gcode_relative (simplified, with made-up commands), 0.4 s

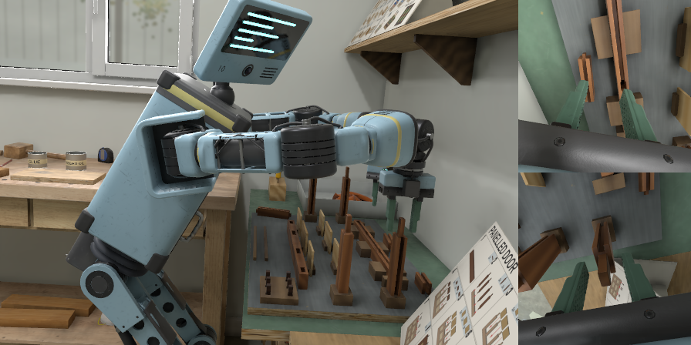R 562 -278 206, 0 0 -100, 100 1 0, 41. L 620 100 166, -1 0 -100, -93 38 0, 40. Base. Camera 226 -1318 504, 1 98 -18, 100 0 6

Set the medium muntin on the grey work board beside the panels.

T2 G91 G1 X36.2 Y23.8 Z-62.8 A0.2 B-0.1 C13.6 S39.8
